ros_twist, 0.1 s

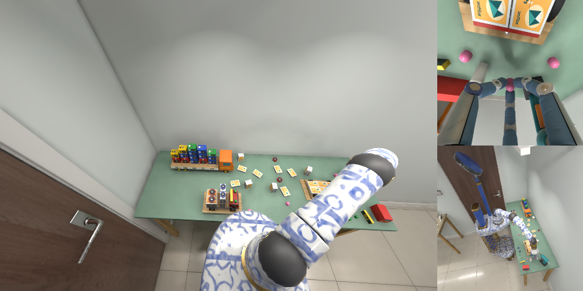R 431 -570 54, 7 -31 -95, 94 -30 17, 13, tips 0 -15 146, 13 7 146, -12 7 146. Base. Camera 18 155 800, 66 4 -75, 6 -100 0

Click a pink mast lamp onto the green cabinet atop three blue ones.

twist: {linear: {x: 0.000, y: 0.001, z: 0.235}, angular: {x: 0.00, y: 0.00, z: 0.00}}
gripper: {position: 0.000}
thumb: {thumb_x: 0.000, thumb_y: 0.000, thumb_z: 0.000}
index: {index_x: 0.000, index_y: 0.000, index_z: 0.000}
middle: {middle_x: 0.000, middle_y: 0.000, middle_z: 0.000}
cmd_vel: {linear: {x: 0.000, y: 0.000}, angular: {z: 0.00}}
